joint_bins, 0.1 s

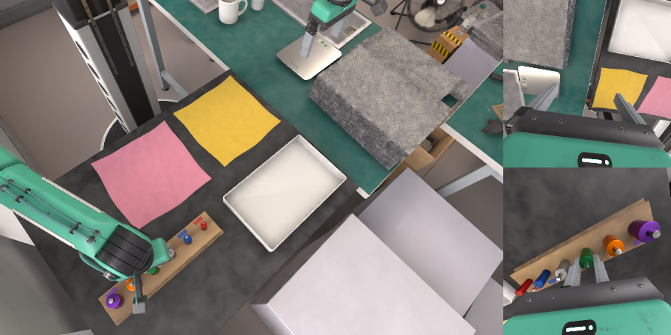R joints 25 28 -32 75 36 -85 37, 593 -316 52, 1 0 -100, -31 -95 0, 24. L joints 39 59 -48 117 67 -97 47, 485 327 290, 0 0 -100, 0 -100 0, 110. Torso joints 865. Base. Camera 775 -247 819, -25 34 -90, 68 73 9

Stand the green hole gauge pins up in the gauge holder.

128 128 128 128 128 128 128 95 128 128 128 128 128 128 128 162 128 128 128 128
